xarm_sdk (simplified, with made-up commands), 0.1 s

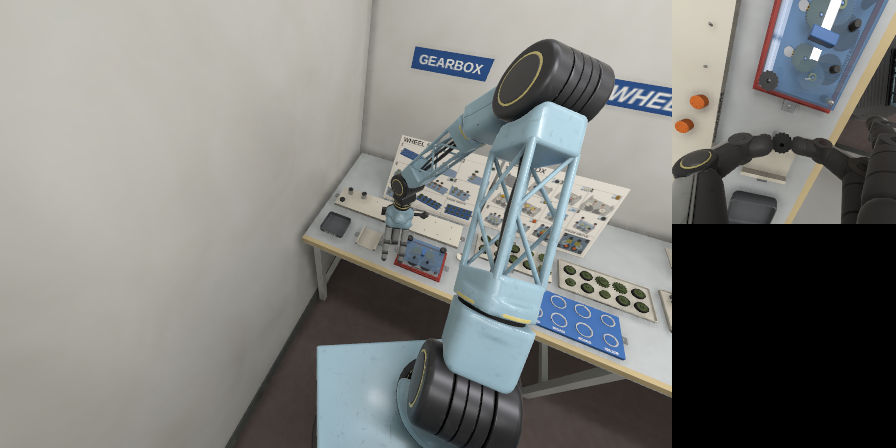R 639 -64 63, -3 1 -100, -97 23 3, 20, tips 0 -25 158, 30 110 168, 0 18 160, -30 112 167. Base. Camera 16 199 930, 63 -3 -78, -5 -100 0
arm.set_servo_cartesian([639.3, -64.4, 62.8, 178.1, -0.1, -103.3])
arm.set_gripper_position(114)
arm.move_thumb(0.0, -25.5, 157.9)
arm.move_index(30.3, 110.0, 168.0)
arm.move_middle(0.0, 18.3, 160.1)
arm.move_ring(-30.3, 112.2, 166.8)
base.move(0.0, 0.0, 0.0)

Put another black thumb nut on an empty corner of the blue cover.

arm.set_servo_cartesian([593.0, -84.0, 61.9, 178.1, 0.2, -85.8])
arm.set_gripper_position(32)
arm.move_thumb(0.0, -23.3, 157.1)
arm.move_index(30.3, 110.9, 167.6)
arm.move_middle(0.0, 14.7, 158.7)
arm.move_ring(-30.3, 111.2, 167.5)
